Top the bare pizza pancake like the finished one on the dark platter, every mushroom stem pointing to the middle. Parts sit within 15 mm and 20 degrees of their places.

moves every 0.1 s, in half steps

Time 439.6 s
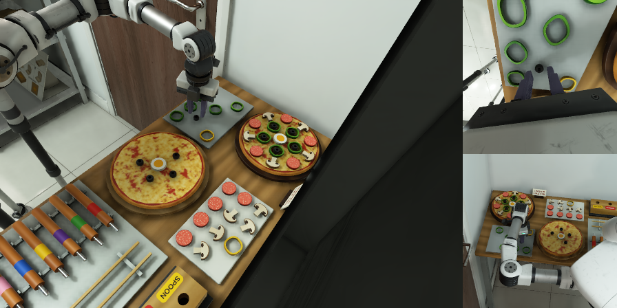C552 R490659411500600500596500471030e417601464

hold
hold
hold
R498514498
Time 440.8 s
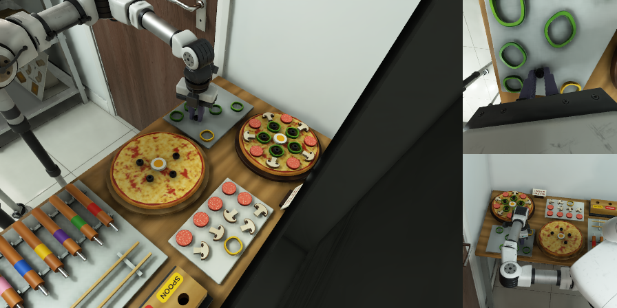C552 R490665410500600500596500471017e417604464

hold
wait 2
R500486500
R498470498
R490452485
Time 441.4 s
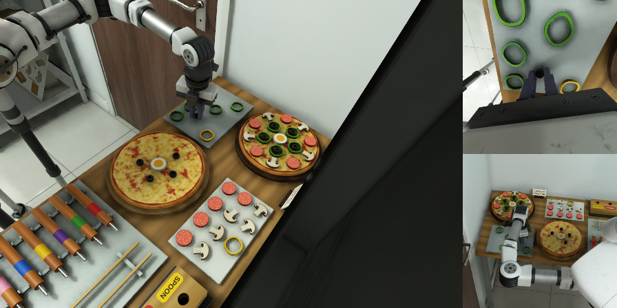C552 R490663410500600500596500471017e417602464

R480444468
R462452440
R447470418
R440486405
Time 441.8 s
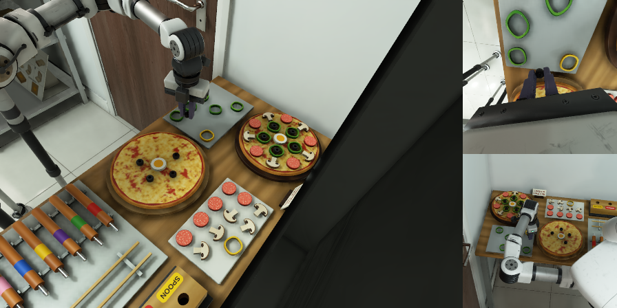C552 R482652399500600500596500471017e418596463

R437496403
R440502407
R445506414
R455510431
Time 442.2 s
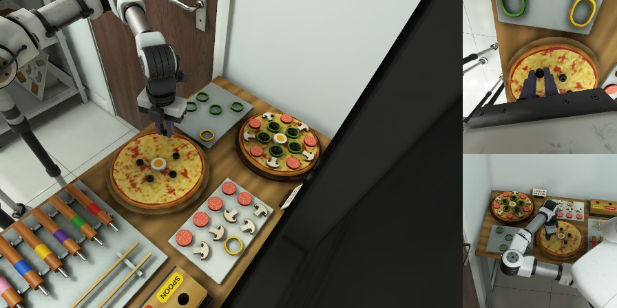C552 R469652379500600500596500471017e425594458

R468510452e526506481
R483506474e515510490
hold
hold
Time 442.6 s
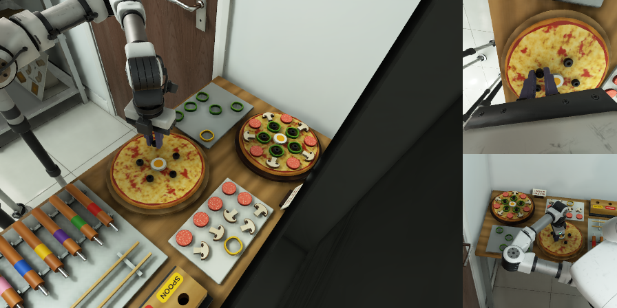C552 R464654372500600500596500471017e428595455

hold
R500516500
R500530498
R500530498
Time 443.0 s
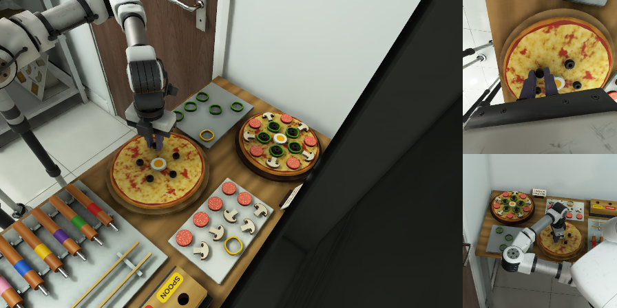C552 R464657372500600500596500471017e429597456

R500522500500500500509
R500512500
hold
hold
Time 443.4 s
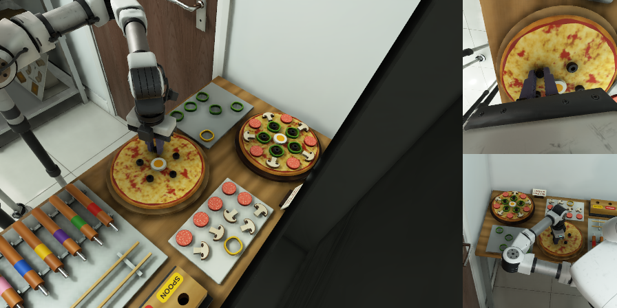C552 R464660372499600500596500471019e429598456

hold
hold
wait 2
R500488500
R500476504
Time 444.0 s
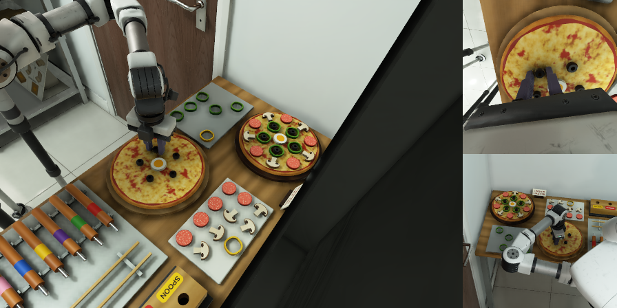C552 R464659372500600500596500471026e429598455

R505470524
R512472547500500500524
R517480572
R523490590
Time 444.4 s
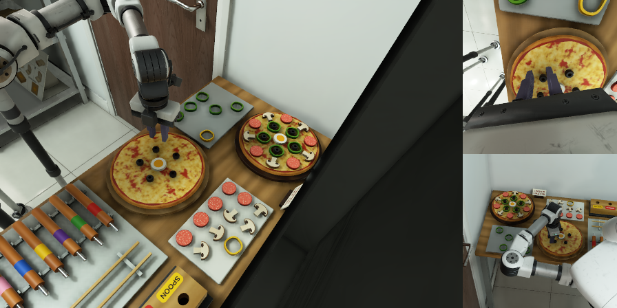C552 R466654379500600500596500471026e422596460

R525498600
R524502598
R521512590
R520524580
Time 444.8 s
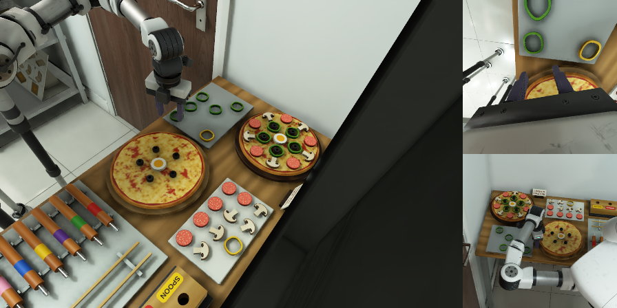C552 R472654402499600500596500471050e409597468

R516530561
R511526541
R505516522
hold
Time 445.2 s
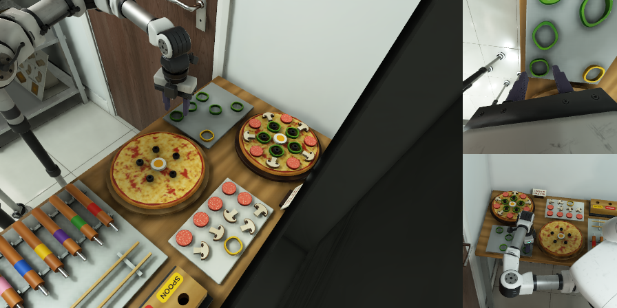C552 R474659411499600500596501471050e405600470

hold
hold
hold
R500514500
R500528500
